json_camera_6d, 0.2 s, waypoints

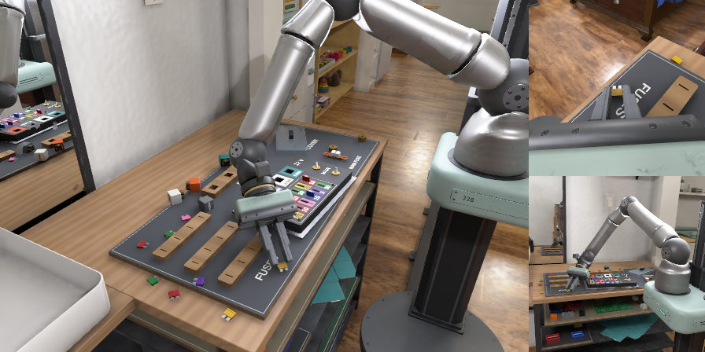R 29 150 736, 28 88 -38, -94 18 -29, 17. Base. Camera 521, 0 -87 -49
{"arm": {"position": [0.029, 0.150, 0.736], "rotation": [0.182, -0.442, -0.878, -0.941, 0.180, -0.286], "gripper": 0.017}, "base": [0.000, 0.000, 0.000]}

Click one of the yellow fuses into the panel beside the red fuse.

{"arm": {"position": [0.031, 0.129, 0.726], "rotation": [0.137, -0.336, -0.932, -0.944, 0.239, -0.225], "gripper": 0.000}, "base": [0.000, 0.000, 0.000]}
